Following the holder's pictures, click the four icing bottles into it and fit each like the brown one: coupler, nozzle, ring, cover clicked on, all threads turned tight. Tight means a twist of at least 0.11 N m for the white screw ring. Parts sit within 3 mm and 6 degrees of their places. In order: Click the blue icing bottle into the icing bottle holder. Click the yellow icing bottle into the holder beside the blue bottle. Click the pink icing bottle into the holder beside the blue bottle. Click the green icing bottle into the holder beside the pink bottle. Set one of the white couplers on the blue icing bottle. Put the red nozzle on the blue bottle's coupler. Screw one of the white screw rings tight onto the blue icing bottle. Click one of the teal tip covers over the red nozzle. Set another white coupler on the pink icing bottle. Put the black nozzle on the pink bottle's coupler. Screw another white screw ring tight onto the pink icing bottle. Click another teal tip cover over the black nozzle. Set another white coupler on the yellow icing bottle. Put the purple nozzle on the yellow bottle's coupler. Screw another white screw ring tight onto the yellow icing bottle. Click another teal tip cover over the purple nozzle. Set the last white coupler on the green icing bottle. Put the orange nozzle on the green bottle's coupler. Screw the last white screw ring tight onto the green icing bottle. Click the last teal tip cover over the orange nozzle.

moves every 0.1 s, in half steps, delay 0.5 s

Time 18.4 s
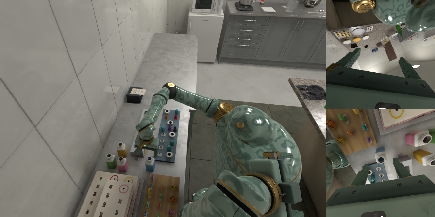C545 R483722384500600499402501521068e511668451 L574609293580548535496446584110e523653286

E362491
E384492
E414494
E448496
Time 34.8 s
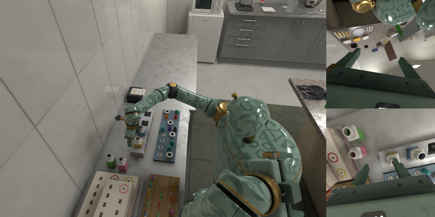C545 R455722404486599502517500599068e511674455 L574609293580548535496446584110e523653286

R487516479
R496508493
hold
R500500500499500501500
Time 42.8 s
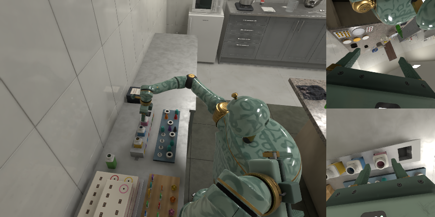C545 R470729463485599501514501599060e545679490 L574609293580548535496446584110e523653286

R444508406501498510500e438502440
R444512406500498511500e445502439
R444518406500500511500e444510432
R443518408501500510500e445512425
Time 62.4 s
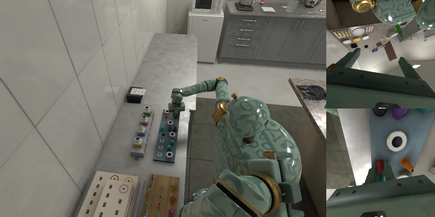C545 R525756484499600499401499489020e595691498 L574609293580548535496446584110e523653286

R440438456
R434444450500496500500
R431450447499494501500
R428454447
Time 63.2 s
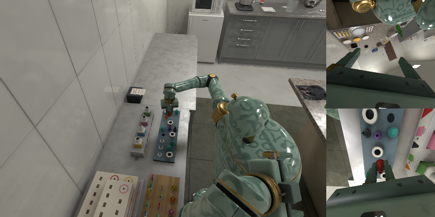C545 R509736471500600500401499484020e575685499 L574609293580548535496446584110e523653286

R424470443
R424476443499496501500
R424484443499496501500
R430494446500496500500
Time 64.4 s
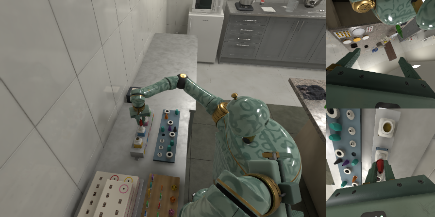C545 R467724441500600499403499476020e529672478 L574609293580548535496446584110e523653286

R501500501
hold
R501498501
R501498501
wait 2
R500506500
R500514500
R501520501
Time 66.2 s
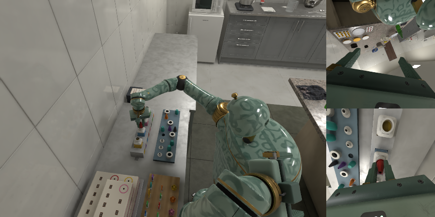C545 R467730441499600499403499476020e529674479 L574609293580548535496446584110e523653286

R500500500
R500488500
R500468500
R501442499
R504416499
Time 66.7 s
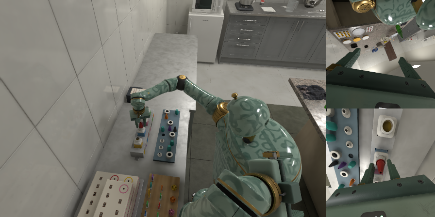C545 R467729441499600499403499476036e529674479 L574609293580548535496446584110e523653286

R527426502500498500520
R562468503500496500500
R588512506501494499500
R596536506500494500500
R595552505499494499500
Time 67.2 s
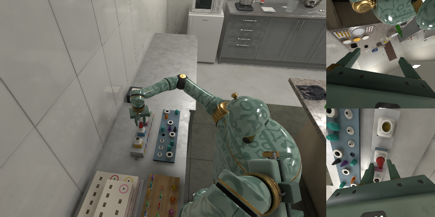C545 R467721441499600499403499476036e530669478 L574609293580548535496446584110e523653286

R590558504500494497500
R589562505500494497500
R588564504499494499500
R583566505500494500500
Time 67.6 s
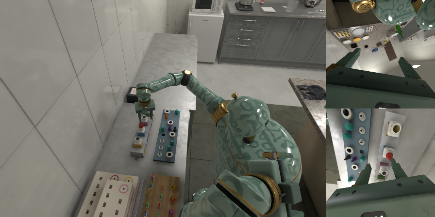C545 R479715442499600499404499473056e537669484 L574609293580548535496446584110e523653286

R579566503500494500500
R565558503499494499500
R545542503
R524524502500498500500
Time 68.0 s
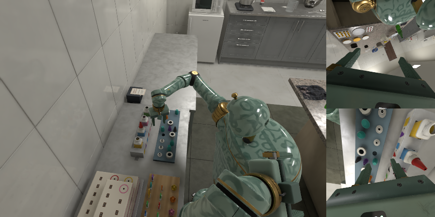C545 R498727443499600500405499469056e550676493 L574609293580548535496446584110e523653286

R510510499501498499500
hold
hold
hold
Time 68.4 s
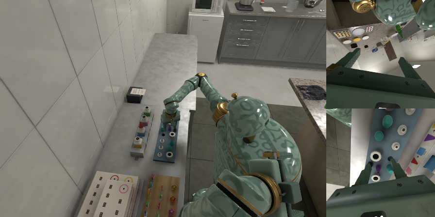C545 R515742444499600499407499464056e564683498 L574609293580548535496446584110e523653286

R500522500
R500546500
R501552501
R501544501499500501500
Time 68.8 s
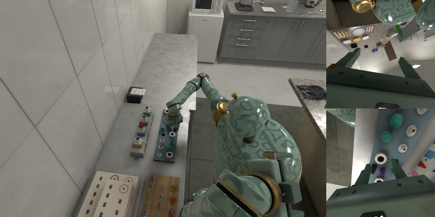C545 R517744444500600500407500463056e565683498 L574609293580548535496446584110e523653286

R500528500
R501514499
hold
hold
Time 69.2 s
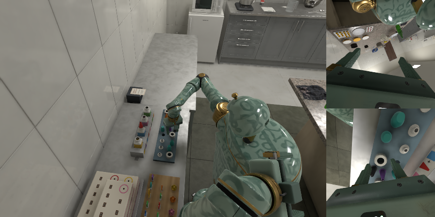C545 R517751444500600500407500463056e563684497 L574609293580548535496446584110e523653286

R500498500500500500477
hold
hold
hold
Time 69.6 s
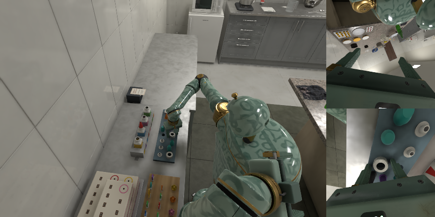C545 R517756444500600499407499464056e563684497 L574609293580548535496446584110e523653286

R501496501
R501480501
R500458500
R499432499500496500500
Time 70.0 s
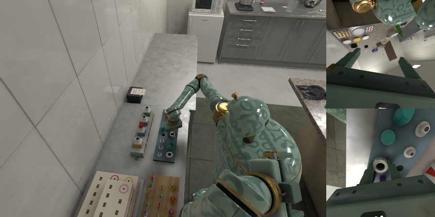C545 R517756444500600499407499464039e563684497 L574609293580548535496446584110e523653286

R493412499500492500500
R472410497500484500500
R448418498501474499500
R429428497501470499500e439470484
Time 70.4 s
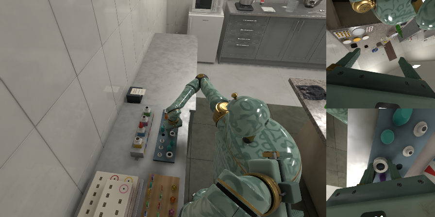C545 R517752444499600499407499464039e564684498 L574609293580548535496446584110e523653286

R419436495500470500500e434462478
R415444494501472501500
R414452495501472501500
R408458495500470500500
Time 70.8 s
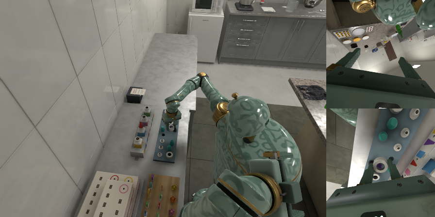C545 R511733444499600499412499453039e560681497 L575609293580548535496446584110e523653286

R407464496499470501500
R405474495500472503500
R411486495501472501500
R432502497501474501500
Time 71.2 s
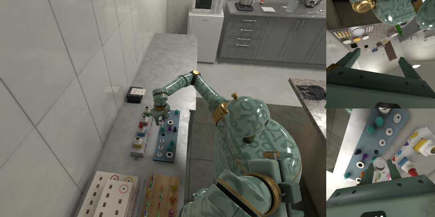C545 R493721442500600499425500434039e546673491 L574609293580548535496446584110e523653286

R459512498500480503500
R482512501500488503500
hold
hold
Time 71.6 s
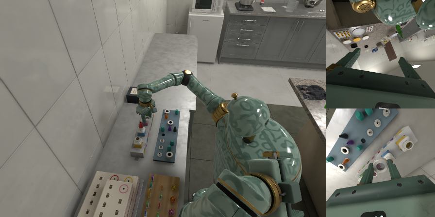C545 R473715441501600499441499420039e533668481 L574609293580548535496446584110e523653286

R501500499
hold
hold
R501514499
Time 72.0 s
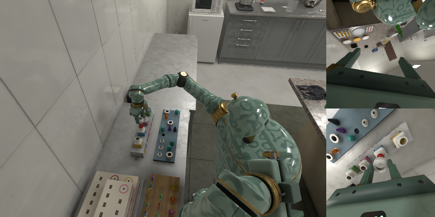C545 R467717441500600499449499414039e529668478 L574609293580548535496446584110e523653286

R501528499
R503540500
R501544501
R500546500
R500542500
R501528499
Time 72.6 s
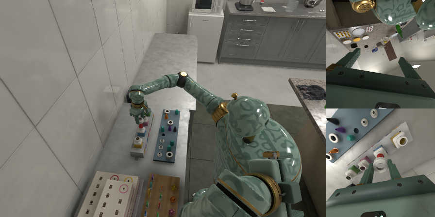C545 R467719441500600499449499414039e529669478 L574609293580548535496446584110e523653286

R503514500
R501506501
hold
hold
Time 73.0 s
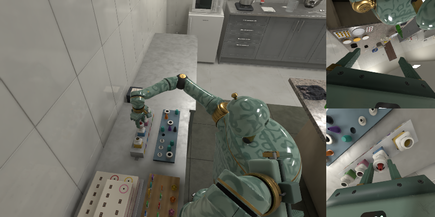C545 R467729441500600499449499414039e529674479 L574609293580548535496446584110e523653286

hold
R501506501500532500500
R501506501500568500500
R501508501500590500500
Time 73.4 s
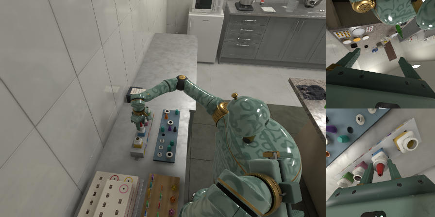C545 R467732441500600499449499414039e529674479 L574609293580548535496446584110e523653286

R501510501500600500500
R501510501500604500500
R501512501500606500500
R501512501500606500500
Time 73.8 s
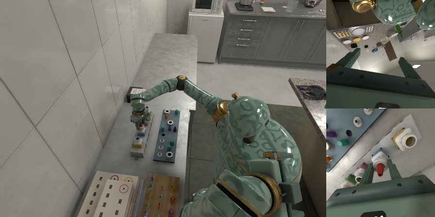C545 R467732441500600499430499429039e529675479 L574609293580548535496446584110e523653286

R501512501500606500500
R501512501499606499500
R501512501499606499500
R501512501500606500500
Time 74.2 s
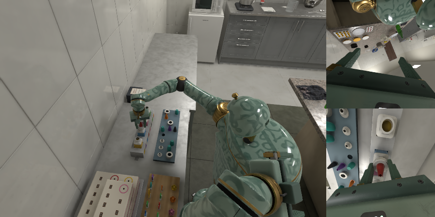C545 R467732441499600499400499496039e529677479 L575609293580548535496446584110e523653286

R501512501500606500500
R501512501499606499500
R501512501499606499500
R501510501499606499500
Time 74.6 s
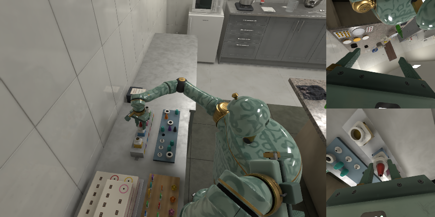C545 R467732441499600499426500568039e529680479 L575609293580548535496446584110e523653286

R501510501499606499500
R503512500499606499500
R501512499500606497500
R500512500500606497500
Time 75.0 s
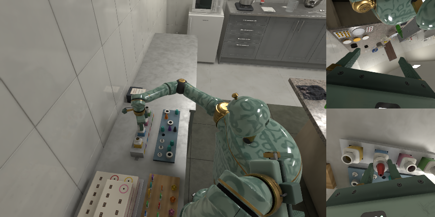C545 R467732441499600499496501600039e529682479 L575609293580548535496446584110e523653286

R501510501499606499500
R501510501499608499500
R501510501499608499500e499510499
R501510501499606499500
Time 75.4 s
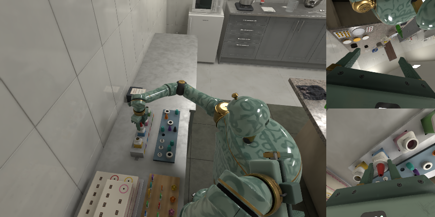C545 R467732441499600499567501574039e529685479 L575609293580548535496446584110e523653286

R501510501500606500500
R501510501500604500500
R501510501499598499500
R501510501499574499500
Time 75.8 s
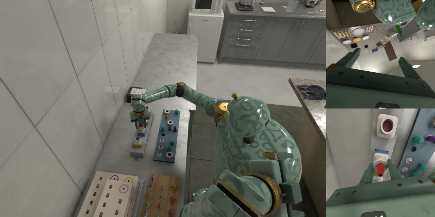C545 R467732441499600499600501505039e528687478 L574609293580548535496446584110e523653286

R501510501500544500500
R501510501500520500500
hold
hold
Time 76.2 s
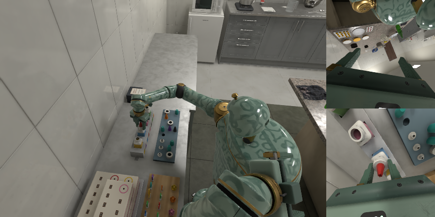C545 R467732441499600499576500435039e528690478 L575609293580548535496446584110e523653286

R501510501500502500512
R501510501500494500500
R501504501500458500500
R503498500500418500500
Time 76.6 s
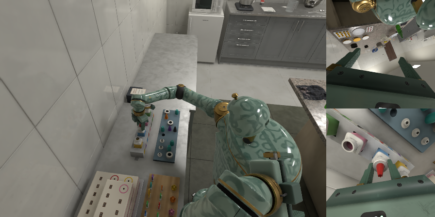C545 R467732441499600499561500421039e528691478 L575609293580548535496446584110e523653286

R501496499500398500500
R500496500500394500500
R501496501500394500500
R501498501500392500500
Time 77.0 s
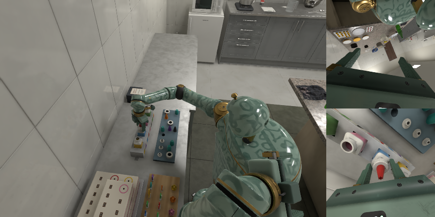C545 R467734442499600499571500429051e528691478 L574609293581548535496446584110e523653286

R501498499500394500500
R500498500501394501500
R500498500500392503500
R500498500500392500500
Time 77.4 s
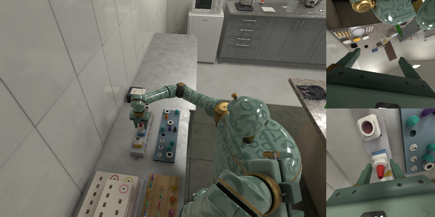C545 R467733441500600499600500499051e529687479 L574609293580548535496446584110e523653286

R501498499500392500500
R501496499500394500500
R501498501500394500500
R500498500500392500500
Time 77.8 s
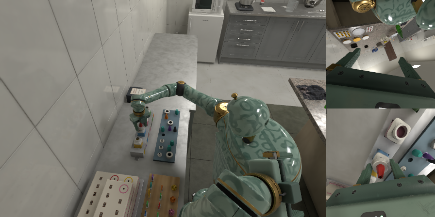C545 R467733441499600499570501571051e529684479 L574609293580548535496446584110e523653286

R501498499500392500500
R501496499500392500500
R501496501499392501500
R501498501500394500500
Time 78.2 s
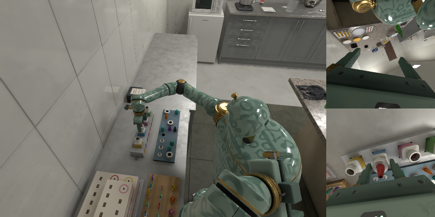C545 R467733441500600499498501600051e529682479 L574609293580548535496446584110e523653286

R500498500500400500500
R501498499500410500500
R501498499500436500500
R501500501500466500482
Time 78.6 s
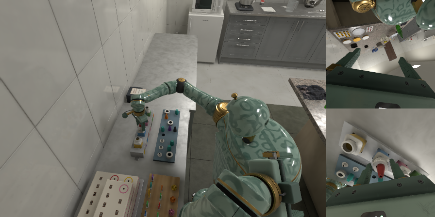C545 R467732441500600499433501575051e529680479 L574609293580548535496446584110e523653286

R501502501500486500500
R500504500500502500500
R501504499500532500500
R501506499500564500500
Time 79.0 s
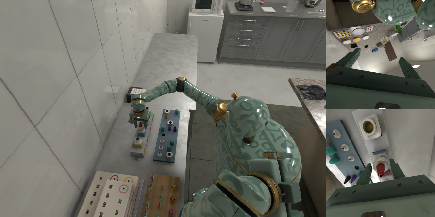C545 R467732441500600499401500510051e529677479 L574609293580548535496446584110e523653286

R501508499500588500500
R501508501500600500500
R501510501500604500500
R500510500500606500500
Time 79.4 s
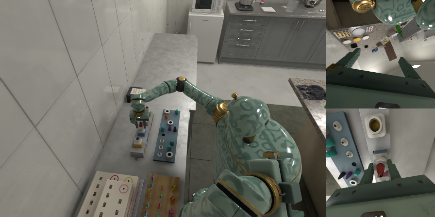C545 R467732441500600499401500513038e529677479 L574609293580548535496446584110e523653286

R500510500500606500500
R500510500500606500500
R500510500500606500500
R501510501499606499500
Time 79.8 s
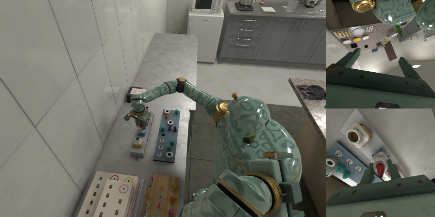C545 R467732441500600499432500573038e529680479 L575609293580548535496446584110e523653286

R501510501499606499500
R501510501500606500500
R501510501500606500500
R501510501499606499500
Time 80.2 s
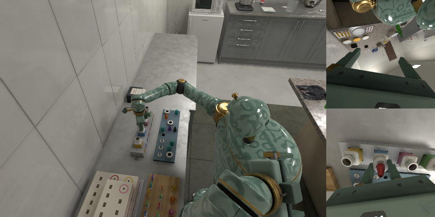C545 R467732441499600499503501600038e529682479 L575609293580548535496446584110e523653286

R501510501499606499500
R501510501499606499500
R501510501499606499500
R501510501499606499500
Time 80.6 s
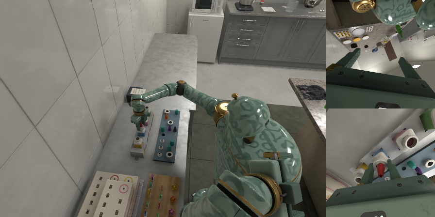C545 R467732441499600499564501576038e529684479 L575609293580548535496446584110e523653286

R501510501499604499500
R503510503499598499500
R503510503499574499500
R503510503500546500500
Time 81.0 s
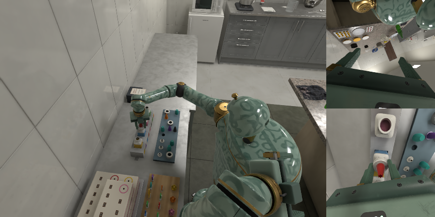C545 R467733441499600499600501500038e528688479 L574609293580548535496446584110e523653286

R503510503500522500500
hold
hold
R503508503501502499513
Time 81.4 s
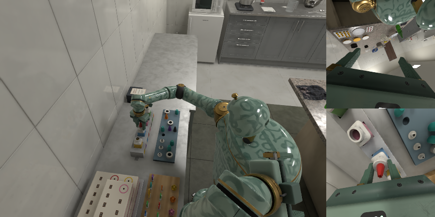C545 R467733441499600499581500442038e528690478 L574609293580548535496446584110e523653286

R503508503501496499500
R501508501500460500500
R500500500499422501500
R501496499500404500500
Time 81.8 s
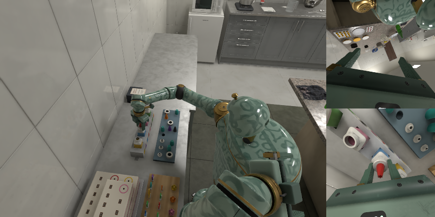C545 R467733441499600499573500431038e528691478 L574609293580548535496446584110e523653286

R503496500500400500500
R500496500500398500500
R500498500500396500500
R500498500500396500500
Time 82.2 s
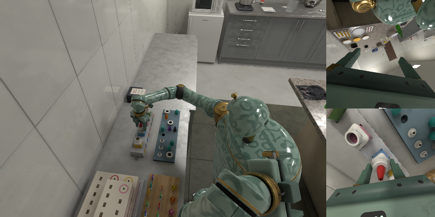C545 R467734441499600499589500455051e529690478 L574609293580548535496446584110e523653286

R501498501501396501500
R503498500500398500500
R501498499500398500500
R500496500499398501500
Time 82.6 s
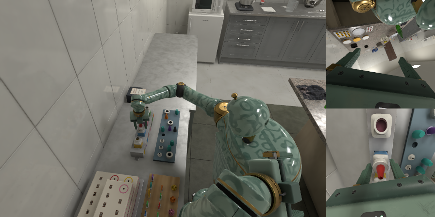C545 R467733441500600499596500529051e528687479 L574609293580548535496446584110e523653286

R500498500499396501500
R503498500500396500500
R501498499500398500500
R500498500500398500500
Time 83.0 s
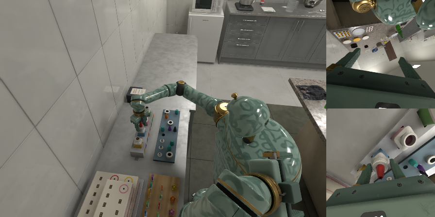C545 R467733441500600499548501588051e529684479 L574609293580548535496446584110e523653286

R500496500501398501500
R500496500501396501500
R503498500500396500500
R503498500500402500500
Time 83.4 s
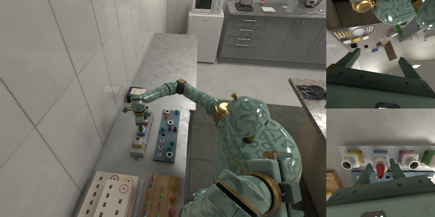C545 R467733441500600499473501596051e529681479 L574609293580548535496446584110e523653286

R500498500500412500500
R500498500500440500500
R500498500500468500482
R501502501500486500500
